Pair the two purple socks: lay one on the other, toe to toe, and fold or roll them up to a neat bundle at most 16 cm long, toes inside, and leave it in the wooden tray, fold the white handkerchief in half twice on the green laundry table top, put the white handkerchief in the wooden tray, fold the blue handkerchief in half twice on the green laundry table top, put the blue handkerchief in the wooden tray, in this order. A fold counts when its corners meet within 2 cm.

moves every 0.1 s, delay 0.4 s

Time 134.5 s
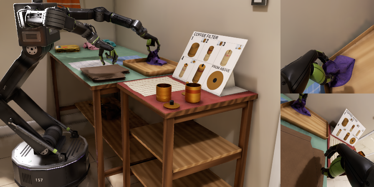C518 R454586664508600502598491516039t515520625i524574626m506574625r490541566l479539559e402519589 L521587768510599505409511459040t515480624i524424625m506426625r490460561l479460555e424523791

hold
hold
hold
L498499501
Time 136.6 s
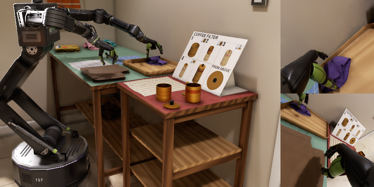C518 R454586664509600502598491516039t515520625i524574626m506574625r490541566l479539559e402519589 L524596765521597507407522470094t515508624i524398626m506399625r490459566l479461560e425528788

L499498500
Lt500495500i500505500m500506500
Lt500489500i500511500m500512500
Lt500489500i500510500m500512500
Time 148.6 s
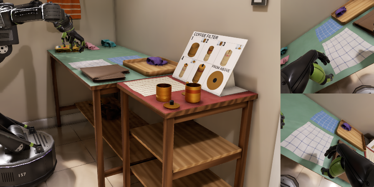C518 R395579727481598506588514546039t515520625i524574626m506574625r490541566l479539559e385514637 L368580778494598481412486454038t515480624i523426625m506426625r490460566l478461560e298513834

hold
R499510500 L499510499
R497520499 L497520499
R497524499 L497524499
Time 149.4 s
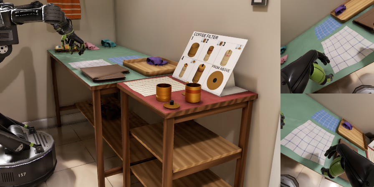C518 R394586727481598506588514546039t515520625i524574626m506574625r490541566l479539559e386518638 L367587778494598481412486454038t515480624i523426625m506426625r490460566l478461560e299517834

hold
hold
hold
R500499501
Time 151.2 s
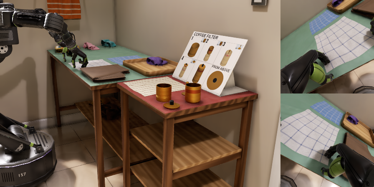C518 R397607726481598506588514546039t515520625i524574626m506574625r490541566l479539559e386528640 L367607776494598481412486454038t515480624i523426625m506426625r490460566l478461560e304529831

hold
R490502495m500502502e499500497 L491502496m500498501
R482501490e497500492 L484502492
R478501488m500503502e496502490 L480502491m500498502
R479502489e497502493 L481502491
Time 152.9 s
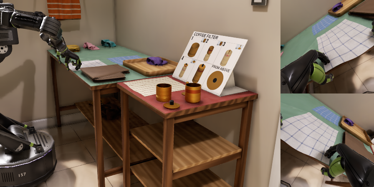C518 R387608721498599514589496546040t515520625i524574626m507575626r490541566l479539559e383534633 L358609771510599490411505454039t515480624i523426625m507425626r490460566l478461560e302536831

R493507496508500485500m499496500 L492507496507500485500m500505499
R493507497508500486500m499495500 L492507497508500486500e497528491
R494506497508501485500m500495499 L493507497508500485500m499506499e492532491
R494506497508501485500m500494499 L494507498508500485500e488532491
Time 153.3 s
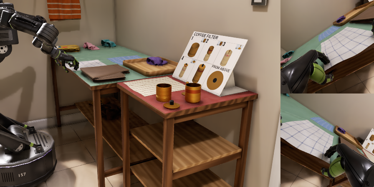C518 R385610720521594526585470544041t515520625i524574626m507577626r490541566l479539559e379543630 L356611770533594501415531457040t515480624i523426625m506423626r490460566l478461560e303545828

R495506497508500485500m500494499 L494507498508500485500e486531490
R495506498508500485500m500495499 L494507498508500485500m500506499e486528490
R495506498507500486500t500501500i500498500 L495506498507500486500t500499500m500504499e486526490
R497504499504500491500t501506499i499496499r500500499 L496504499504500491500t500494499i500503499r500500499l501500499e488517495
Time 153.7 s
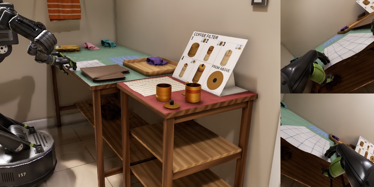C518 R384612719539585535577449539040t515520625i524574626m506576626r490541566l479539559e377550630 L355613770552585511424551461039t515480624i523426625m506425626r490460566l478461560e301554825

R499501500502500497500t500505500i500495500m500494500r500499500 L498501500t500495500i500505500m500501499r500499500l501500500e491509499
R500499500t500504500i500497500m500496499 L500499501t500496500i500502500m500504499r500500499l500500499e492504501
R501498500t500502500i500496500m500498499r500500501 L501498501i500503501m500505500r500500501l500500501e493503502
R502498501t500502500i500498500m500496499 L501498501t500498500i500504500l500500501e493502502
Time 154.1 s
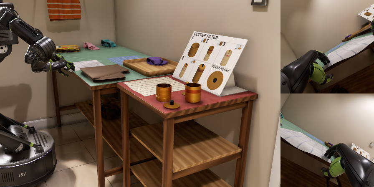C518 R382614718555571544563430533038t515520625i524573626m506574626r490541566l479539559e374558632 L354614769568571519436570468038t515479624i523427625m506425626r490460566l478461560e295566821

R502497501t501507499i499496499m500494499r500501498l500500498 L501498502t500497500i500505500m500505500l501500500e493502502
Rt500504500i500496500m500495500r499500500l501500500 L501498502t500496500i500505500m500505500e493502501
R501497501t500503500i500495500m500495500r500500501l500500501 L501498501t500496500i500506500m500506500e493503501
R501497501t499502500m500495500r500500501l500500501 L501498501t500496500m500506500
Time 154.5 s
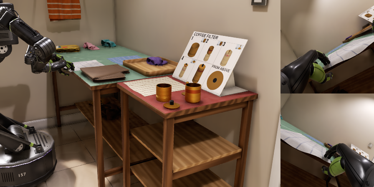C518 R383613719556570545563429532029t515526624i524568626m507571625r490540566l479539559e374559633 L354614769569570520437571468029t515474624i523431626m506428626r490460566l479461560e291569821

R501497501t500503500i500495500m500495500 L501498501t500497500i500506499m500506499
R501498501t500503500i500496500m500494500 L501498501t500497500m500507499
R501497500t500503501m500494500 L500498501t500497500i500503500m500506499
R500497500t500502500m499497499 L499497501t500497499i500502500m500503499r500500499
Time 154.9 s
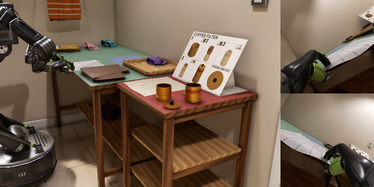C518 R384612719556570545563429532020t515530624i524563625m507566625r490540566l479539559e374558633 L355613770569570520437571468020t515470624i524436626m506433626r490460567l479461560e289570822

R499496500t501509497i499494498m499494497r500500498l501500498 L499496500t499497500i500504500m500506499
R498495500t501515494i499491497m499491496r500500497 L499495499t499497500i500505500
R498495499t501515495i499491497r500500497l501500497 L499495499i500505500m500505500
R498495499t501509497r500500497 L498494500t500496500i500505500m500505500
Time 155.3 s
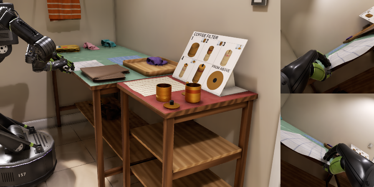C518 R384611719556570545563429532011t515534625i524559625m507561626r490540566l478539560e374558632 L355612770569570520437571468011t516466624i524441625m506438626r490460566l479461560e289569822

R498494500i499496499r500500497l501500498 L498494500i500506499m500505500
R499494500t500508497i499495499m500496499r500500497l500500498e503496502 L499495500t500496500i500506499m500505500
R500493500t500509497r500500497l500500498e503495501 L500494500500500501500t500495500m500505500
R505486503498500504500i499494498l500500498 L505486503498500504500t500494500m500506500
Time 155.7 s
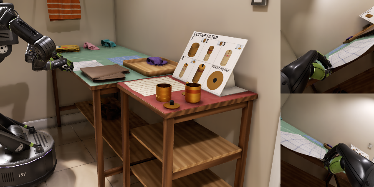C518 R384610719556570545563429532000t516543622i523553624m506555623r490540563l479539556e374557631 L355610770569570520437571468001t515462624i524447626m506445625r490460566l479461559e288569823

R510479506495500508500t501510497m500497499r500501497l500501498 L510478506496500508500t500493499m500506499
R513475508494500510500i498493498m500496499l500501498 L513475507495500510500t501489497i498505498m499505497l500500499e507478512
R514475508494500511500 L515474508494500511500t502482494i497508497m498509495r500500497l500500498e509474512
R519473511493500513500t500510496i498492497m500496498r500501499l500501499 L520473511493500513500t502477491i496510496m498511494l500500497
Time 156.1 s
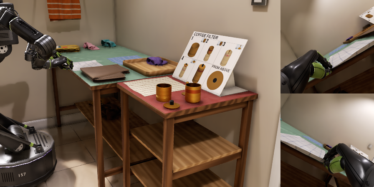C518 R384606719554572544565431533000t516543622i523553625m506553623r490540559l479539554e375554631 L356607770567572519435569467000t515462626i525451625m507448627r490460566l479461559e289567824

R526472514492500515500t501511496i499492497m500496498 L526472513492500516500m499511494r500500497
R529475516491499517500r499501499l500501499e512462506 L530475516492500517500r500500497l501500498
R532480516491499517500r499501499 L532479517491500517500i497510496r500500497l501499498
R534486518491500517500 L533485518491500517500r500500497l500499498
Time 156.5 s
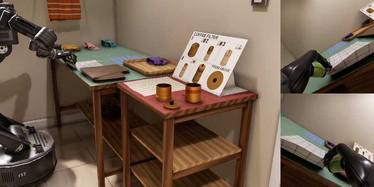C518 R390598722543582537574444538000t516543623i523553625m506552623r490541557l479540552e378546629 L361598773556582513426556462000t514461626i524451625m506449627r490460564l479461558e291559828

R532491518492500516500i498491497 L532490517491500516500r500500497l500500498e513475500
R519494511495500510500r500501500 L520494510494500510500l500500498e510483499
Rt500511495m499495498 L506497504r500499498l500499498
hold
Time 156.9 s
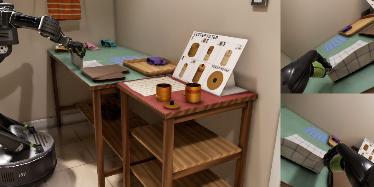C518 R403588729521594526584469544000t517544623i524553625m506552623r490542556l478542551e382531631 L375589780533594502415531457000t514461626i524452625m507449627r490460561l479460555e295545832

Ll500499499
R499499500 Lr499499499l500499499
Ri497492497
Lr500499499
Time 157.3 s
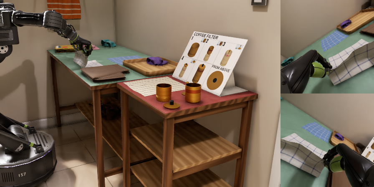C518 R410587733509598520587483546000t516544623i525553625m506551623r490543556l478542551e386525637 L382587783521598495412517455000t514461626i524452625m507449627r490459558l479459552e299538832

L499500501r500498499
hold
hold
hold
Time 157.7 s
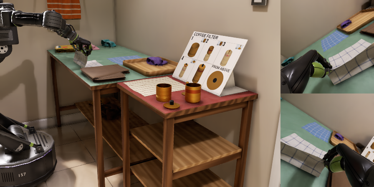C518 R410587733509597520587482545000t516543622i524552625m505551623r490543556l478542551e386525637 L382587783521598496412517455000t514461626i524452625m507449627r490458556l478458551e298538833

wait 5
R513504506496500507500 L514504506497500507500
R527510512493500513500 L529509513493500513500
R533512515492500515500 L535511516492500515500
R530513514492500514500e509493535 L532513515492500514500e513498491
R525514513494500512500e507498535 L527515513493500512500e524498483
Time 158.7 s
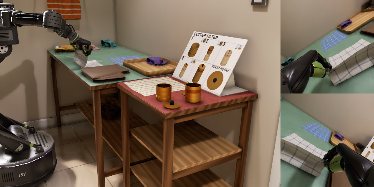C518 R410587733509597520587482545000t516543622i524552625m505551623r490543556l478542551e386525637 L381588783522598496412517455000t514461626i524452625m507449627r490457556l478458551e298538833

R521516512495500510500 L523517512495499510500
R519518510495500509500 L520517511496499509500
R518518510496500508500 L518518510496500508500
R515516508497501506500 L514515508497500505500
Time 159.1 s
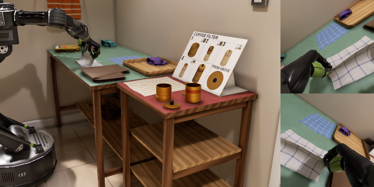C518 R422592738488599509589506546000t516544622i524552625m505551623r490543556l478542551e390522650 L394593789501599485411494455000t514461625i524452625m507449627r490457556l478458551e307537828

R511513507498501504500 L510513506498500504500
R509511505499500503500 L509511505499500503500
R507510504499500502500t501511496 L508510504499500502500i497509496
R504506503499500501500t500506498i499496498m501500500r500499502l500499501 L504506503t502485494i499504498m499505496r500501502l500501501
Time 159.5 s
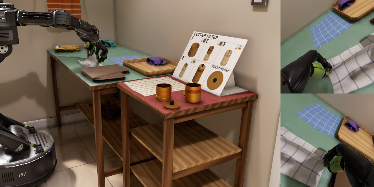C518 R432601743472596501586524545000t516544622i524553626m505551623r490543556l478542551e391527666 L404602794485596477414476456000t514461625i524452625m507449627r490457556l478458551e317539818

Rt500495500i499504499m501507501r500496504l501498505 L500502501t501498498i500493501m500495498r500501504l501503503
R499498500t499488502i500510500m501511502r500498508 L499499500500500500500t501507499i500488501m500489499r500503507l501502507
Rt499486502i500510500m500511502r500499507l501499507 Lt501509500i500484501m500488500r500502507
Lt501509500i500490498l500500504
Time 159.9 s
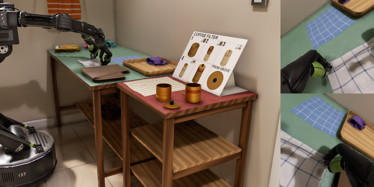C518 R435606745468595500585529544000t516544622i524553626m505551623r490543556l478542551e391531672 L408607796481595475415471456000t514461625i524452625m507449627r490457556l478458551e321541813

Rt500496500i500502500m500502500r500500502l500500502 Lt500504500i500494499m500497500
R499499500r500500501l500500501 Lt500501500i500498500r500500502l500500501
R499497500t500496500i500503500m500504500 L499497500t500504500i500495501m500497500
R502490502 L501490501r500500501
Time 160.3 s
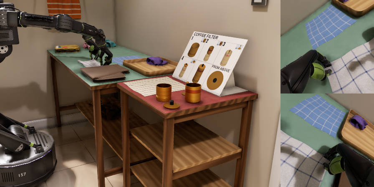C518 R436607745468595499585529544016t515532624i524563625m506562625r490540564l479539558e391531673 L409608796480595474415471456014t515468625i523440626m507438625r490460564l479461558e322541812

R505482502i500503500 L504482502m500497500
R504478499 L504479500500500499500
R501479491501500499500t500494500i500506500m500506500 L502480495499499498500t500505500i500495500m500495500
R496480477503501498500t500493500i500506500m500506500e502487470 L496483485499499496500t500506500i500493500m500494500
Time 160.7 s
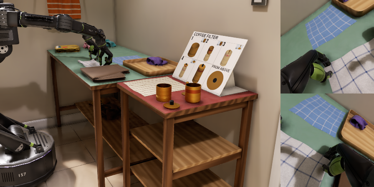C518 R436606745468595499585529544022t515528624i524565625m506565625r490540566l479539560e391531673 L409607796480595474415471456022t515472624i523435625m507435625r490460566l479461559e322541812

R490482464505501498500t500495500i500505500m500505500e499484452 L491486475498499494500
R487482456506501497500 L488488468498499493500t500503500
R485482453506501497500 L487489466497499493500
R485483453506501498500 L487490466497499493500
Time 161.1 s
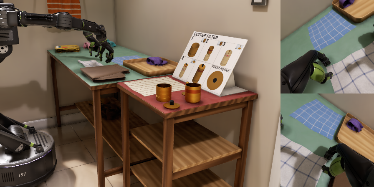C518 R438599744468595500585529544029t515525624i524569625m506569625r490540566l479539560e391528671 L411600796482595474415472456028t515475624i523432626m507431625r490460566l479461559e322538812

R485482454506501498500 L487489466497499492500e495500506
R484485455507501499500 L489491463496499493500e500501501
R483488458507500500500 L493494458495499494500e505505494
R483491463507501502500 L499499453495499495500e511509485
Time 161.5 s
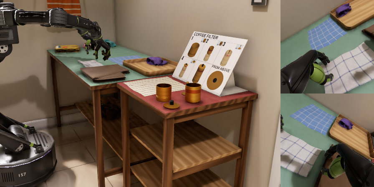C518 R433591727473596508587521545038t515520624i524573625m506574625r490540566l479539560e389522647 L407595783492595471413479455038t515480624i523426626m507427625r490460566l479461559e318537817

R483496469507501503500 L503503452495499497500e515510479
R483499472507501504500 L505505452495499497500e517511475
R483499472507501504500 L505505452495499497500e516511474
R482499472507501504500 L504504451494499497500e515512472
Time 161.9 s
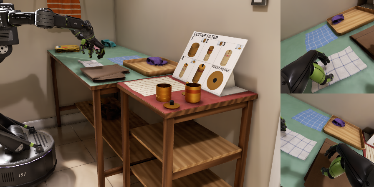C518 R426585705475595520588514545038t515520624i524574625m506574625r490540566l479539560e375522619 L403591764504594465412486455038t515480624i523426626m507427625r490460566l479461559e319539816

R483499474506501504500 L504503455495500497500e514511472
R489498484504500502500 L502501473497500498500e508507482
L500500492e503502493
L499499501
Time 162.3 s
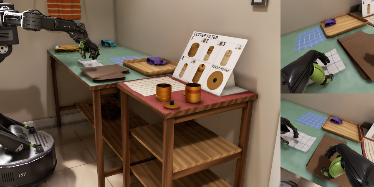C518 R420584695471591529588513545038t515520624i524574625m506574625r490540566l479539560e367523609 L406593745507591459412486454038t515480624i523426626m507427625r490460566l479461559e324543808

hold
hold
hold
R498499499
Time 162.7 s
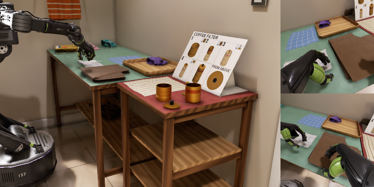C518 R415584687469588535588513545038t515520624i524574625m506574625r490540566l479539560e360523603 L407594732510589455412486455038t515480624i523426626m507427625r490460566l479461559e328546800

L498497500
R498499500
hold
hold
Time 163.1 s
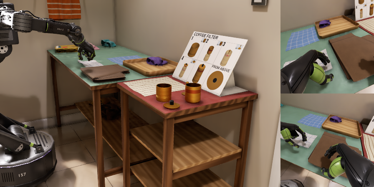C518 R415584687469588535588513545038t515520624i524574625m506574625r490540566l479539560e359524603 L407594732510588454412486455038t515480624i523426626m507427625r490460566l479461559e328546800

L499512502
L499524503
L498525503
L498519502
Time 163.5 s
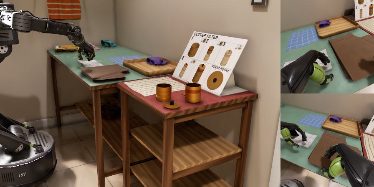C518 R415584687469588535588513545038t515520624i524574625m506574625r490540566l479539560e359524603 L407594732510588454412486455038t515480624i523426626m507427625r490460566l479461559e328546800

L498513502
L499509501
L499508500
L496507500e500502499
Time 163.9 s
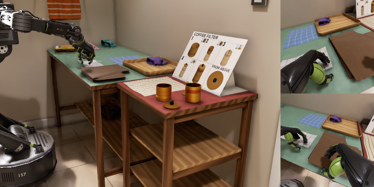C518 R415584687469588535588513545038t515520624i524574625m506574625r490540566l479539560e359524603 L407602732510588454412486455038t515480624i523426626m507427625r490460566l479461559e327550800

L483504501e495502508
L468503502e488505516
L461502504m499499501e484506520
R497499504 L460502507e482506521
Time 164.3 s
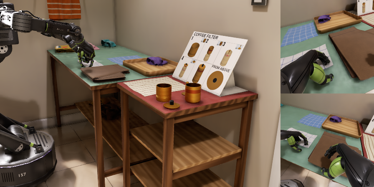C518 R415584687469588535588513545038t515520624i524574625m506574625r490540566l479539560e359524603 L407607733510588454412486455038t515480624i523426626m507427625r490460566l479461559e326553799

R488501516 L461503511e481505522
R478504529 L462503514e479503523
R474505535 L463503517e478502523
R474504537 L465503520m499499501e476501523
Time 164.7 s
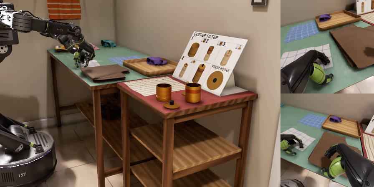C518 R415584687469588535588513545038t515520624i524574625m506574625r490540566l479539560e360524603 L394607734511588454412487455038t515480624i523426626m507427625r490460566l479461559e319555808

R474505536 L467503523e474500524
R474504536 L468503525m498499501e472497524
R474504535 L472503528m498498501
R474504536 L476503531
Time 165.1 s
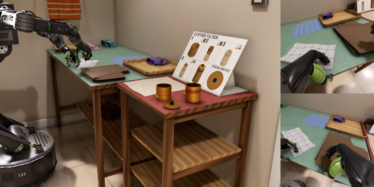C518 R408586698469588535588513546038t515520624i524574625m506574625r490540566l479539560e363524606 L381607739511588454412488455039t515480624i523426626m507427625r490460566l479461559e312556815

R473505536500500501500 L478503534
R474505536e522505531 L479503535
R474504536 L480503535m500497501
R474504536 L482503536m500496502e468485517
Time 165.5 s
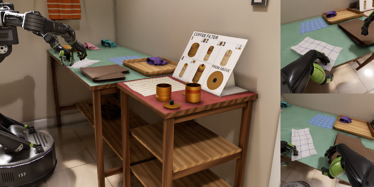C518 R395589715469588535588513546038t515520624i524574625m506574625r490540566l479539560e373526616 L368607751511588454412488455038t515480624i523426626m506428625r490460566l479461559e297554828

R474505536 L486502537e470483515
R474505536 L490502536m499495502
R474504535 L494502523
R474505536e512511545 L497502509
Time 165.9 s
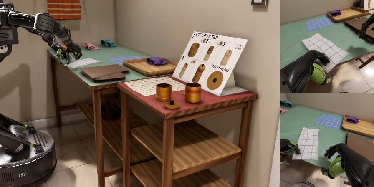C518 R386591729468588535588514546038t515520624i524574625m506574625r490540566l479539560e380528627 L361607764511588454412487455038t515480624i523426626m506428625r490460566l479461559e286550834

R475505536
R477504533 Lm499495501
R485502520
R494500506
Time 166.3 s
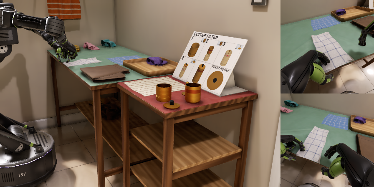C518 R375593745468588535588514546038t515520624i524574625m506574625r490540566l479539560e387534644 L357607777511588454412487455038t515480624i523426626m506427625r490460566l479461559e275545839

L498502500
hold
hold
Lm500495502
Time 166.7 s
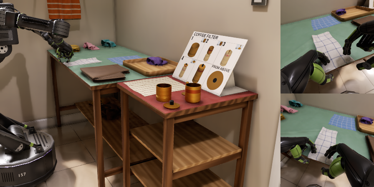C518 R366596759468588535588514546038t515520624i524574625m506574625r490540566l479539560e390538661 L357607777510588454412487455038t515480624i523426626m506427625r490460566l479461559e275545839

hold
R501500499
hold
hold
R500499500
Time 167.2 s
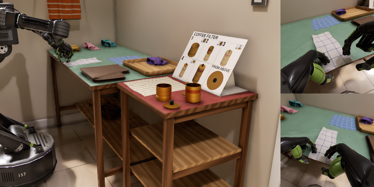C518 R366596758468588535588514546038t515520624i524574625m506574625r490540566l479539560e390538661 L357607777510588454412487455039t515480624i523426626m506426625r490460566l479461559e275545839

hold
R502506501
R508520503 Lm499495502
R509525503e498510501
R505519501
R501511500
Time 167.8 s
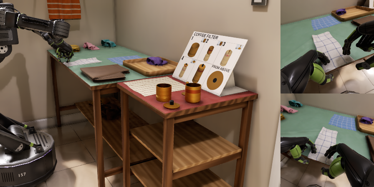C518 R366596759468588535588514546038t515520624i524574625m506574625r490540566l479539560e390539661 L357607777510588454412487455039t515480624i523426626m506426625r490460566l479461559e275544839

R500510499
R500507500
R499503500
hold
